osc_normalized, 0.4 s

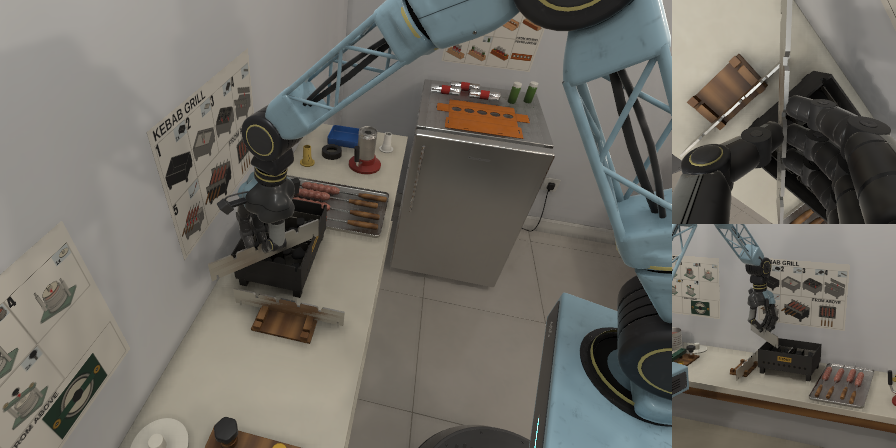R 750 -3 1041, 15 1 -99, 86 -49 12, 0, tips 0 -11 176, 30 10 178, 0 10 178, -30 10 178. Base. Camera 350 505 1658, 31 -68 -66, -89 -45 4

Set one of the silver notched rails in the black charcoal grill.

[0.389, -0.367, -0.007, 0.002, -0.003, 0.703, 1.00, 0.000, 0.000, 0.000, 0.000, 0.000, 0.000, 0.000, 0.000, 0.000, 0.000, 0.000, 0.000, 0.000, 0.000, 0.000]
